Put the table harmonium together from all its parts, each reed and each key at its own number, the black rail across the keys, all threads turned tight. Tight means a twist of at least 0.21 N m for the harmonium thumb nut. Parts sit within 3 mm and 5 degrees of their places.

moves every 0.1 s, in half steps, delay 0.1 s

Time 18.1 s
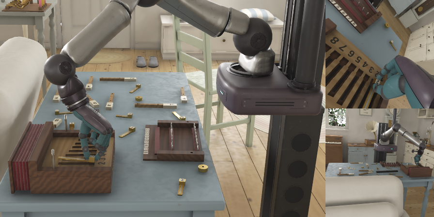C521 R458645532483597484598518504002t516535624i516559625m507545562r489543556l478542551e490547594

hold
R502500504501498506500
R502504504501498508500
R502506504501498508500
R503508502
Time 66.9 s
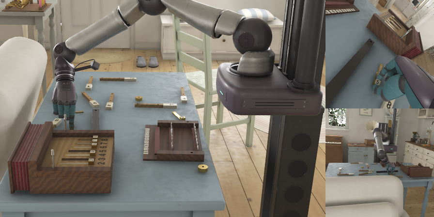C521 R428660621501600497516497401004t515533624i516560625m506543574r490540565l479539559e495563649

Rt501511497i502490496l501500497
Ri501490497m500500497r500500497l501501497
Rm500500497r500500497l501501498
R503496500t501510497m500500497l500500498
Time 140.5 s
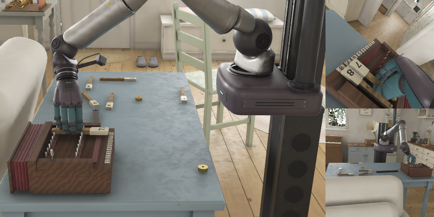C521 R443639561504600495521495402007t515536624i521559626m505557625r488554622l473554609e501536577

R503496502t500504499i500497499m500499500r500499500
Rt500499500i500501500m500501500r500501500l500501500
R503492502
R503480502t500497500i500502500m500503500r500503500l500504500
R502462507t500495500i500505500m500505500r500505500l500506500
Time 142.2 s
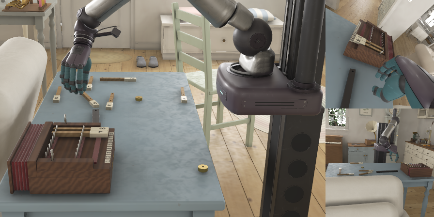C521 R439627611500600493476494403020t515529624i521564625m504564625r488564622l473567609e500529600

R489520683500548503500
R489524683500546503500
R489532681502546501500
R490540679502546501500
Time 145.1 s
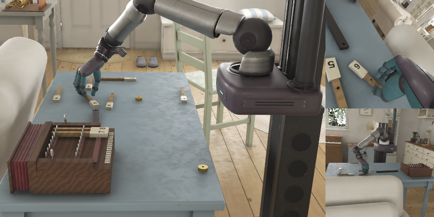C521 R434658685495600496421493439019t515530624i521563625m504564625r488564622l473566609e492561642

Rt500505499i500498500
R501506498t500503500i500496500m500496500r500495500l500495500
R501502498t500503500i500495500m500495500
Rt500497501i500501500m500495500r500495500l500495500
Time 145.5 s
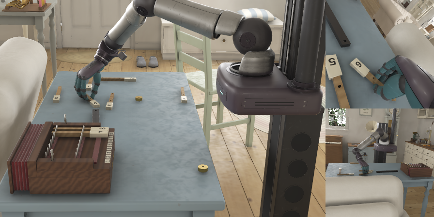C521 R434660685495600496421493439011t515534624i521561626m504561625r488561622l473562609e491563643

Ri500501500m500495500r500495500l500495500
Rt500503499i500497499m500500499r500495500
Rt501511497i500492498m500499499
Rt501518494i500490497m500498498
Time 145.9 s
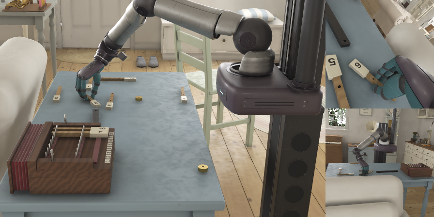C521 R434660685495600496421493439010t515533625i521560626m504556626r488554622l472555609e491563642

Rt501518494i499490497m500496498r500497499
R501496498
R501484498
R502466497
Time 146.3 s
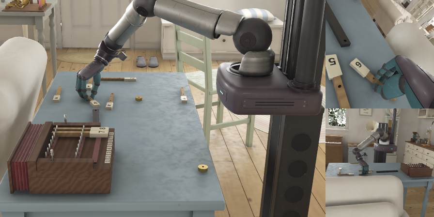C521 R434661685495600496421493439007t516535624i521558626m504556625r487553622l473555609e491563643

R503432487500496500500
R505402468500492500500
R507386434500484500500
R509384399500476500500
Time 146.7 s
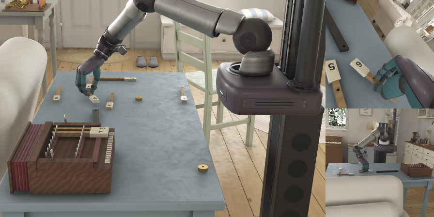C521 R434655684495600496422493438007t516535624i521559626m504556625r487553622l473554609e492558640

R512398369500468500500
R513414349500462500500
R516434336500458500500
R515446330500456500500
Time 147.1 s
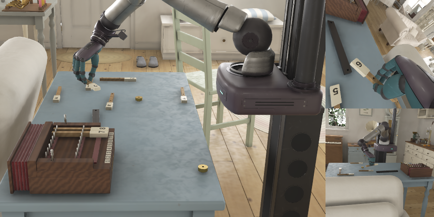C521 R435637667495600495432493427007t516535624i521559626m504556625r487553622l473554609e493543627

R516458326498456499500
R516464326498456499500
R516472323498456499500
R516476323500456500500
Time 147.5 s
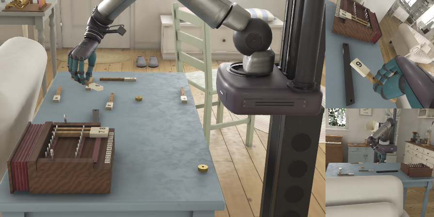C521 R437630641496600494450493414007t516535624i521559626m504556625r487553622l473554609e497534612

R517480322500454500500
R517482322500454500500t500516494m500497499
R517488322498454499500
R516488323498456499500
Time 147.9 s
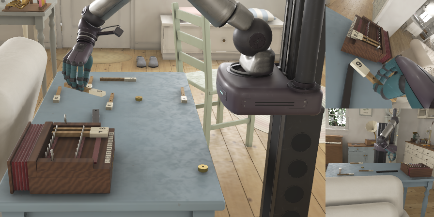C521 R439627614498600494472494404007t516535624i521559626m504556625r487553622l473554609e501528599

R516492323498456499500
R516494323500456500500
R517496324500454500500
R516500326500456500500
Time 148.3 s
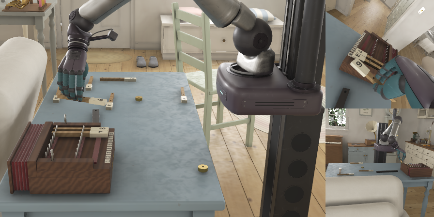C521 R441625587500600493495493400007t516536624i520559626m504556625r487553622l473554609e505527587

R515518340498460499500t499515495i500489496
R513538362497466500500
R511550406497476500500
R507550447499486502500
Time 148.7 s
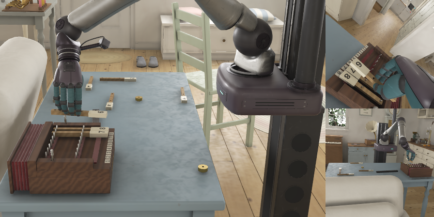C521 R443627562502600494517494402007t515535624i521558626m504556625r487553622l473554609e506530577

R503534480
hold
R503506500
hold
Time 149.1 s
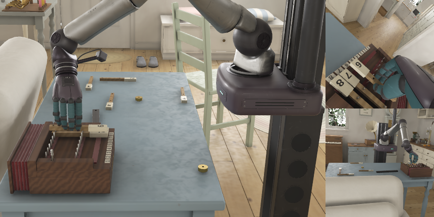C521 R444634555502600493523493403007t515535624i521558626m504556625r487553622l473554609e504534574

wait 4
R500498503
hold
hold
R502498504
hold
hold
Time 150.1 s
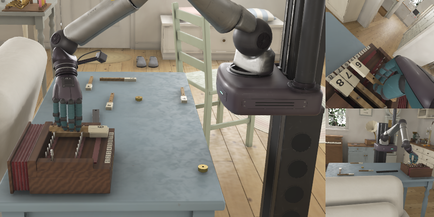C521 R444634555501600493523493403007t515535624i521558626m504556625r487553622l473554609e504534574

R502500504501500498500
R502502504
R503504502
R503506502500500497500t499516494r501496498
R502508501
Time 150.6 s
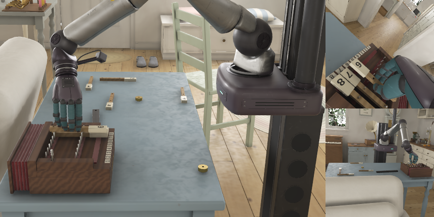C521 R444635555502600494523494403007t515535624i521558626m504556625r487553622l473554609e504534574

R502510501
R502512501e492506507
R502512501
R502514501
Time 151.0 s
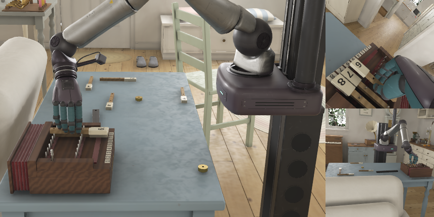C521 R444636555503600494523493403007t515535624i521558626m504556625r488552622l473554609e503535574

R502514501
R502512501
R502508501
hold
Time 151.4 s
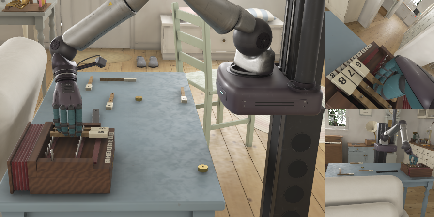C521 R444639555503600494523493403007t515535624i521558626m504556625r488552622l473554609e502536575

hold
R502500504
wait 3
R503498502t499512496i499492497m500498499r500497499
Rt500504499i500497499m500499500r500499500
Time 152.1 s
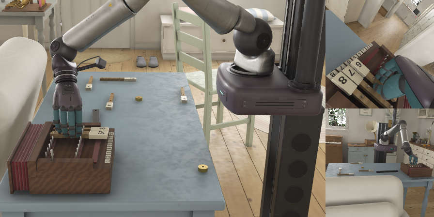C521 R444639555503600494523493403007t515535624i521558626m504556625r488553622l473554609e502537575

R502496501t500499500i500501500m500501500r500501500l500501500
R502492501
R502478501t500497500i500502500m500503500r500503500l500504500
R501464508500502500500t500495500i500505500m500506500r500505500l500506500
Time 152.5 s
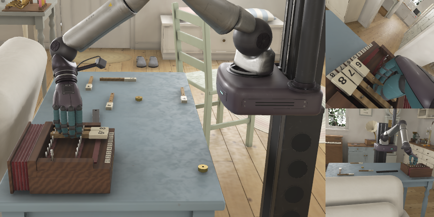C521 R444639555503600494523493403010t516534624i521560626m504557625r488554622l473555609e502537575

R506452538500514500500t500495500m500506500r500511500l500508500
R509448579500528500500t500497500l500507500
R512458622499544502500t500499500m500502500l500506500
R515472655499556502500i500500499
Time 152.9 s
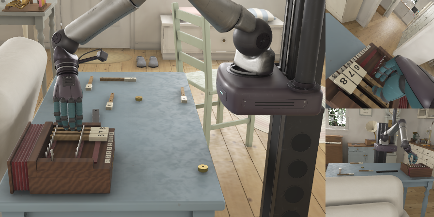C521 R444633559503600494518493402020t515529624i521565626m504563625r488563622l472563609e504532577

R518488673500562500500
R518496680500564500500
R519502681500564500500
R519504684502566501500
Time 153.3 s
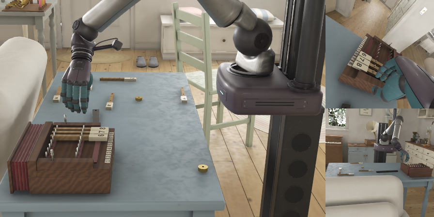C521 R446630583500600493488493401020t515529624i521565625m504564625r488565622l472567609e507525586

R519506684502566501500
R519508684502566501500
R521510683500566500500
R519514681500566500500
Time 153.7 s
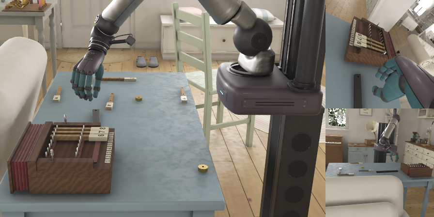C521 R448631611497600493455493411020t515529624i521565625m504564625r488565622l472567609e506522596

R519516681500566500500
R519522681502566501500
R519526681502564501500
R519532679502564501500
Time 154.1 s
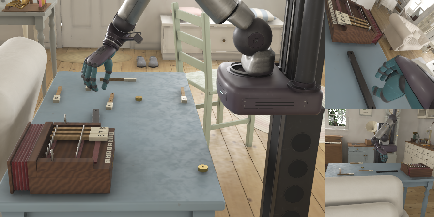C521 R451633638495600494427493432020t515529624i521565625m504564625r488565622l472567609e503524607

R518542676502564501500
R518554670502562501500
R517572652503556500500
R514586626501546498500
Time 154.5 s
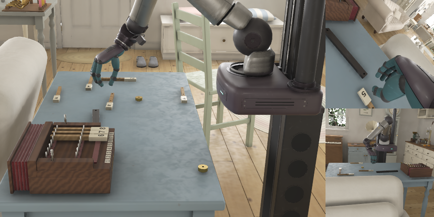C521 R453639665494600497409493460020t515529624i521565625m504564625r488565622l472567609e500531620

R510584584500532500500e470572553
R505570548
R505544519502508501500
R502522507
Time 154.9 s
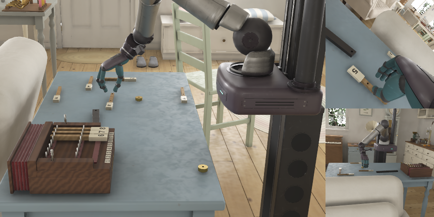C521 R455652681494600498402493479020t515529624i521565625m504564625r488565622l472567609e495541630

hold
hold
hold
hold
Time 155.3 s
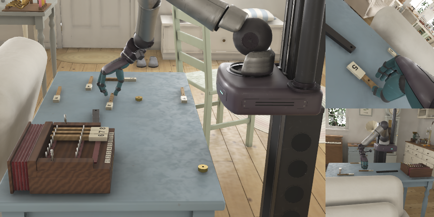C521 R455655682493600499402493480020t515529624i521565625m504564625r488565622l472567609e494543631

hold
hold
R502500497
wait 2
R502498497
hold
R501498498
hold
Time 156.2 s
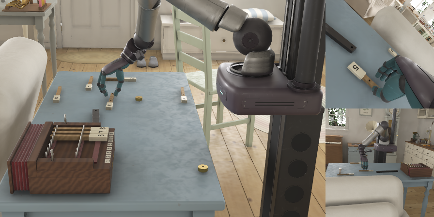C521 R455655682493600499402493480020t515529624i521565625m504564625r488565622l472567609e494543630

hold
R503506500
R503516500
R503524500
R503528500t500504500i500497500m500496500r500496499l500496500
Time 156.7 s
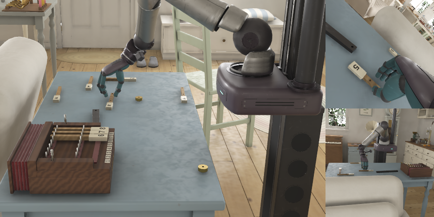C521 R455656682493600499402493480020t515529624i521565625m504564625r488565622l472567609e494544631

R503524500
R503518500i500497500
R501512498t500502500i499500500m500499500
R501508498t500507498i500498499m500499499r500495500l500496500
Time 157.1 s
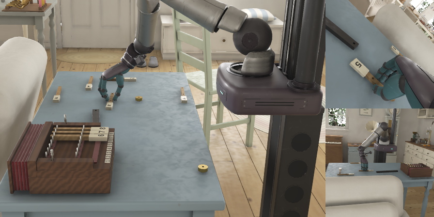C521 R455660682493600499402493480013t516533624i521562625m504560625r488562621l472563609e493546632

Rt499504500i500497500m500495500r500496500l500494500
Rr500496500
Rt500497501i500502501m500501501l500496500
Rt500505498i500499499m500501499l500501500
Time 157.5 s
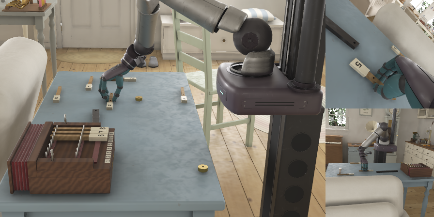C521 R455660682493600499402493480009t515535624i521561625m504558626r488557621l472557609e493547632

Rt501511496i500496498m500499498
R503498500t502515494i500493497m500496498
R501484498t501513495
R501464498i499492498r500498499
R500428484499496502500m500495498l500499500
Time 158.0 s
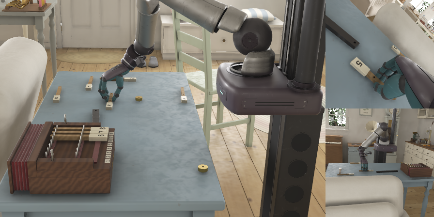C521 R455661682493600499402493480007t516538623i521561625m504559625r488557621l472558609e493547632

R499400466499490502500
R496384431500476500500
R493386397500464500500
R490400364500452500500
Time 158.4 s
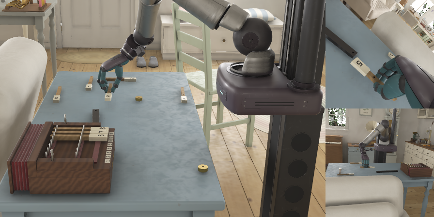C521 R455648678493600498403493476007t516538623i520561625m503558625r487556621l472558609e496538627

R490418346500446500500
R490434333500442500500
R489448328500440500500
R487458324498438499500
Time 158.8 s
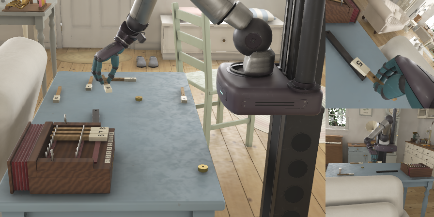C521 R453635657493600497412493452007t516538623i520561625m503558625r487556621l472558609e503526615

R488466322498438499500e528472423
R488472322498438499500e524480425
R488476322500438500500
R487480321500438500500
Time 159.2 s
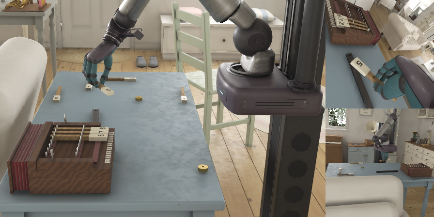C521 R451629630495600495432493427007t516538623i520561625m503558625r487556621l472558609e507521603

R487484321500438500500
R487488321498438499500
R488490319498438499500t499512496m501496499
R488492319498438499500
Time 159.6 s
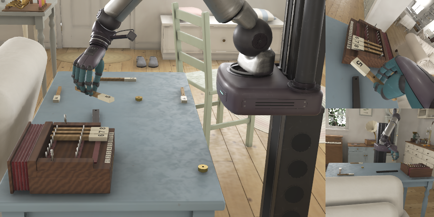C521 R448626603497600494459494409007t516538623i520561625m503558625r487556621l472558609e510519592

R487494321500438500500
R487496321499436502500
R487500324499438502500
R490518336499442502500
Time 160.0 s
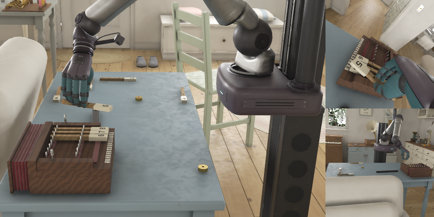C521 R446625575500600494491494401007t515537623i520561625m504558625r487556621l472558609e510522583

R491536357500450500500
R496548402498466499500
R498550445498480499500
R500536477
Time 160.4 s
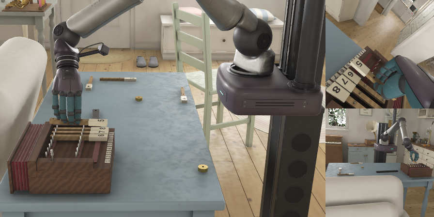C521 R444630552502600494519494402007t515537623i520561625m504558625r487556621l472558609e507530575

R502520494
R501506498499500502500
hold
hold
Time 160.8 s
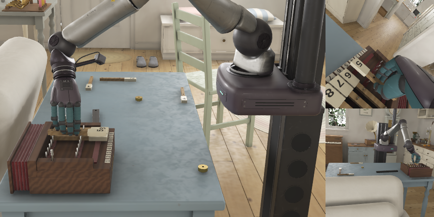C521 R444634549502600493523493403007t515537623i520561625m504558625r487556621l472558609e505534573

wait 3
R501498506
hold
hold
R502498504
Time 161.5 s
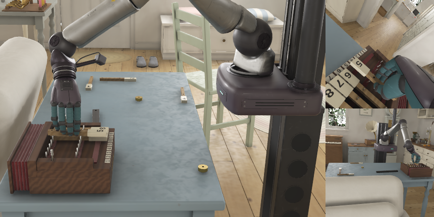C521 R444634549502600493523493403007t515537623i520561625m504558625r487556621l472558609e505534573

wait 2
R502498507497500498500
R503500510495502496500
hold
R502502507
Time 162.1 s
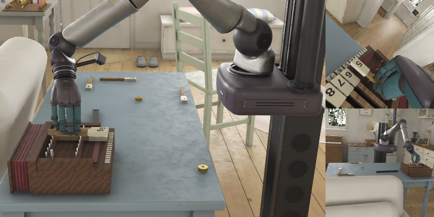C521 R444634550503600492522492403007t515537623i520561625m504558625r487556621l472558609e504534574

R502504504
R503506502
R502508501
R502508501
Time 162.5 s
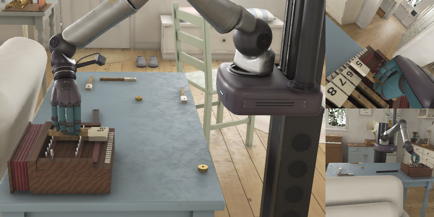C521 R444635550504600491522491403007t515537623i520561625m504558625r487556621l472558609e504535575

R502510501
R502512501
R502514501
R502516501
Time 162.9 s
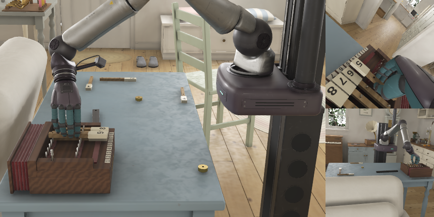C521 R444637550504600491522491403007t515537623i520561625m504558625r487556621l472558609e503536574

R503512502
R503510502
hold
hold
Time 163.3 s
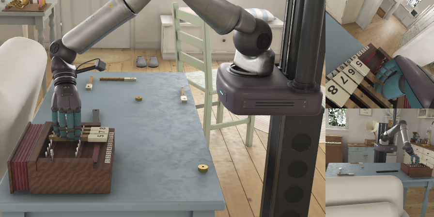C521 R444639550504600491522491403007t515537623i520561625m504558625r487556621l472558609e502537574

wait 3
R500498503t500507498i500496499m500498499r500499500
R500496503t500499500i500499500m500499500r500499500
Rt500498500i500502500m500502500r500502500l500502500
R502492504t500496500i500504500m500504500r500504500l500504500
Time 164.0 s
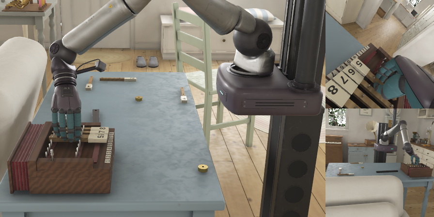C521 R444639550504600491522491403008t515537623i520562625m504559625r487556621l472558609e502537574

R502478504l500504500
R505464509499502502500i500502500
R520452536499510502500i500498500
R540448572500520500500t500497501i500498500m500501500r500504500l500506500
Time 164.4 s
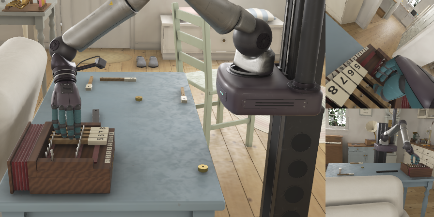C521 R444636551503600491521491403015t515534623i520565625m504563625r487560621l472562609e503536575

R561458613500532500500t500497501l500505500
R574474641500540500500t500497501i501500500m500501500
R583488656500546500500
R588496662500548500500t500498500
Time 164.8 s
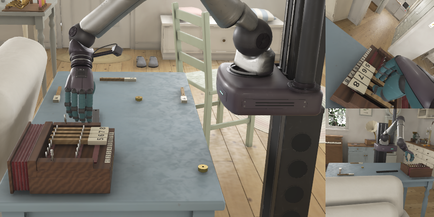C521 R452630566501600491505491401018t515531624i521564625m504564625r487564621l472567609e509525580

R588498665500548500500r500501500
R590500666501548498500
R588502665501548498500
R588504665501548498500
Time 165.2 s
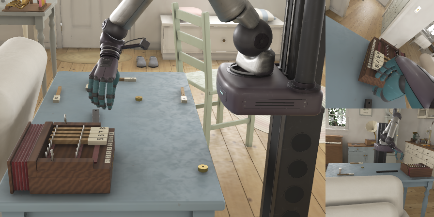C521 R465630591499600491480490402019t515529624i521564625m504564625r487565621l472567609e514517589

R588504665503548500500
R588504665503548500500
R590506663503548500500
R590508663501548498500
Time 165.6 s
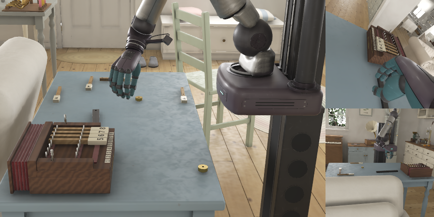C521 R478631616497600492456491411019t515529624i521564625m504564625r487565621l472567609e516513599

R590510663500548500500e477518584
R588512665501548498500
R590514663501548498500
R587516664501550498500
